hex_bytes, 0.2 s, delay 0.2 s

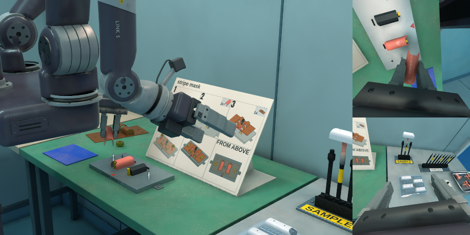R 74 295 857, 79 53 31, 54 -39 -74, 94. L -219 475 1364, -15 99 -7, -94 -16 -29, 29. Base. Camera 595, 0 29 96, 100 0 0

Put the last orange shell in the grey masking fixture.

7FC8038008008008000008D968982079785EBF8B64800800800
